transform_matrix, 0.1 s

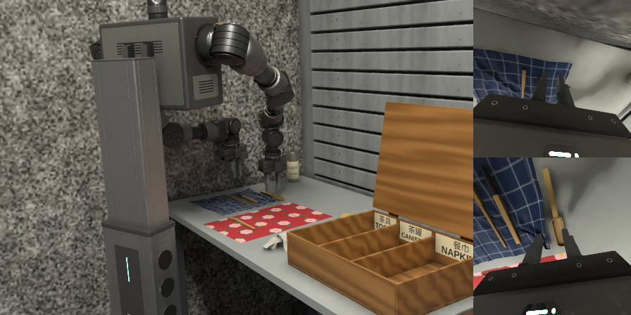R 566 -67 51, 2 6 -100, 90 -43 -1, 38. L 579 118 88, 10 -5 -99, 90 -43 11, 18. Base. Camera -1254 -1230 639, 79 58 -21, 58 -81 -6
right matrix: 0.425 0.905 0.019 0.566 0.903 -0.425 0.057 -0.067 0.060 -0.007 -0.998 0.051; gripper: 0.038
left matrix: 0.429 0.898 0.096 0.579 0.904 -0.426 -0.045 0.118 0.001 0.106 -0.994 0.088; gripper: 0.018
base: 0.000 0.000 0.000

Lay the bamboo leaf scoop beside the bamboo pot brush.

right matrix: 0.425 0.905 0.027 0.575 0.903 -0.425 0.059 -0.074 0.065 -0.001 -0.998 0.051
left matrix: 0.429 0.898 0.096 0.579 0.903 -0.426 -0.045 0.118 0.000 0.106 -0.994 0.088
